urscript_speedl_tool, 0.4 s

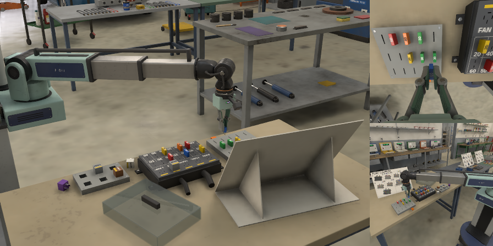R 135 707 1483, 1 100 0, -88 1 -47, 8. Base. Camera 812, -1 42 91, 100 2 0

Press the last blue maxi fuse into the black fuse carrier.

speedl(in_tool([-0.018, 0.209, 0.006, -0.01, 0.00, -0.02]), a=5)
rq_move(255)
set_base([0.000, 0.000, 0.000])
